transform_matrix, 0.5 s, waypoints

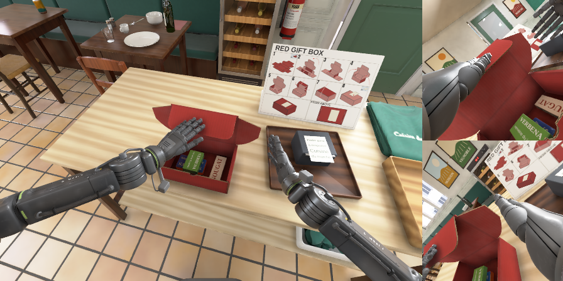R 464 -133 956, 48 87 -8, 86 -49 -15, 25, tips 47 87 63, 23 121 81, 4 129 86, -15 122 82, -33 102 74. L 497 66 933, 45 -37 -81, -62 53 -58, 26, tips 47 -87 62, 23 -121 81, 4 -131 83, -15 -124 79, -33 -103 72. Base. Head 0 50. Camera 127 0 1418, 64 0 -77, 0 -100 0
right matrix: 0.176 0.860 0.479 0.464 -0.002 -0.487 0.874 -0.133 0.984 -0.154 -0.084 0.956; gripper: 0.025; thumb: 0.047 0.087 0.063; index: 0.023 0.121 0.081; middle: 0.004 0.129 0.086; ring: -0.015 0.122 0.082; little: -0.033 0.102 0.074
left matrix: -0.642 -0.620 0.451 0.497 -0.767 0.527 -0.366 0.066 -0.011 -0.581 -0.814 0.933; gripper: 0.026; thumb: 0.047 -0.087 0.062; index: 0.023 -0.121 0.081; middle: 0.004 -0.131 0.083; ring: -0.015 -0.124 0.079; little: -0.033 -0.103 0.072
base: 0.000 0.000 0.000
head: -0.001 0.878

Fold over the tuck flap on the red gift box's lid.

right matrix: 0.177 0.860 0.479 0.466 -0.002 -0.487 0.874 -0.134 0.984 -0.155 -0.084 0.956; thumb: 0.046 0.087 0.063; index: 0.023 0.122 0.080; middle: 0.004 0.128 0.086; little: -0.034 0.103 0.072
left matrix: -0.641 -0.636 0.431 0.519 -0.768 0.533 -0.355 0.061 -0.004 -0.559 -0.829 0.908; gripper: 0.025; thumb: 0.048 -0.087 0.062; index: 0.023 -0.120 0.081; middle: 0.004 -0.128 0.087; ring: -0.015 -0.122 0.081; little: -0.033 -0.103 0.071
